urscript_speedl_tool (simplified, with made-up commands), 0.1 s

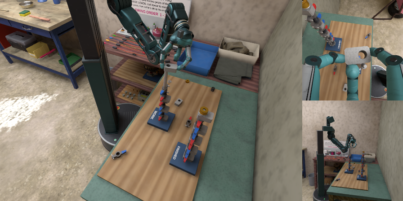R 103 431 595, -24 79 -57, -70 26 66, 46, tips 0 -25 144, 41 24 155, 19 -11 99. Base. Camera 842, 1 73 68, 100 -2 0

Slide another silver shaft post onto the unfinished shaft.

speedl(in_tool([-0.042, 0.060, -0.029, 0.03, -0.02, 0.03]), a=5)
rq_move(201)
set_thumb([0.000, 0.000, 0.000])
set_index([0.000, 0.000, 0.000])
set_middle([0.000, 0.000, 0.000])
set_base([0.000, 0.000, 0.00])
